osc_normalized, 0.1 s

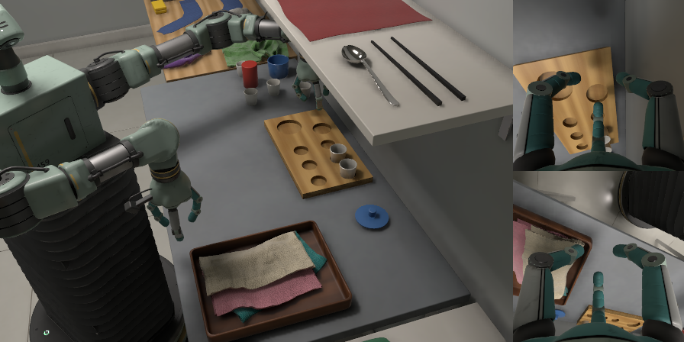R 461 60 114, 0 0 -100, -76 64 0, 50, tips 0 -33 147, 29 16 146, -29 17 146. L 395 688 94, 4 16 -99, 22 96 17, 60, tips 0 38 147, 33 -19 147, -33 -19 147. Base. Camera 1114 -369 899, -52 55 -65, 76 64 -6

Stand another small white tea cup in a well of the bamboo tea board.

[0.000, 0.000, 0.000, 0.000, 0.000, 0.000, 0.29, 0.000, 0.000, 0.000, 0.000, 0.000, 0.000, 0.000, 0.000, 0.000, -0.088, 0.066, -0.005, 0.010, -0.001, 0.092, 0.16, 0.000, 0.000, 0.000, 0.000, 0.000, 0.000, 0.000, 0.000, 0.000, 0.000, 0.000, 0.000]
